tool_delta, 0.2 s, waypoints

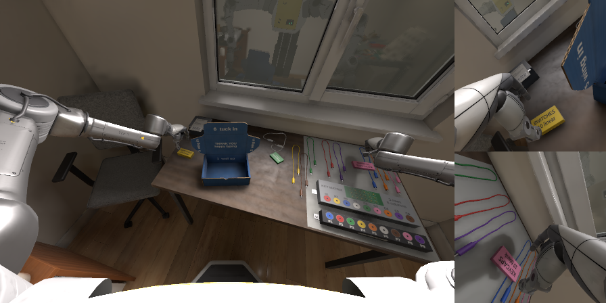R 730 616 503, 45 89 -8, 16 1 99, 45, tips 12 9 134, 16 93 135, 7 47 80, -11 43 71. L -241 614 596, 0 100 0, -37 0 -93, 42, tips 12 -10 134, 16 -91 135, 6 -47 80, -11 -43 71. Base. Head 0 49. Camera 706, 0 75 66, 100 0 0

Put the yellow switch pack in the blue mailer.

R492504504501498504499t500500500i500500500m500500500r500500500 L500500500500500500499t500500500m500500500r500500500 B500500500 E500500
